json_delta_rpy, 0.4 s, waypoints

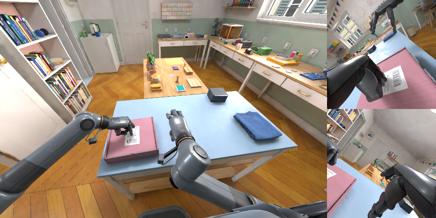R 441 -97 174, 58 0 -81, 81 -2 58, 96, tips 17 -13 122, 29 104 124, 6 107 125, -18 107 121. L 500 113 83, 7 -26 -96, -27 92 -27, 0, tips 24 -44 81, 24 -47 124, 6 -44 75, -13 -40 67. Base. Head -9 43. Camera 132 -12 580, 72 -11 -68, -15 -99 0

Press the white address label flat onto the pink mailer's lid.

{"right": {"thumb": {"thumb_x": 0.1, "thumb_y": 0.0, "thumb_z": 0.1}, "index": {"index_x": 0.2, "index_y": 2.1, "index_z": -0.8}, "middle": {"middle_x": 0.0, "middle_y": 0.2, "middle_z": 0.0}, "ring": {"ring_x": 0.3, "ring_y": -0.6, "ring_z": -0.1}}, "left": {"position": {"x": -18.5, "y": 0.2, "z": 7.0}, "thumb": {"thumb_x": 0.1, "thumb_y": -0.5, "thumb_z": 0.3}, "index": {"index_x": 0.0, "index_y": 0.6, "index_z": 0.2}, "middle": {"middle_x": 0.0, "middle_y": -0.4, "middle_z": 0.4}, "ring": {"ring_x": 0.0, "ring_y": 0.2, "ring_z": -0.2}}, "head": {"pan": -0.1, "tilt": 0.0}}
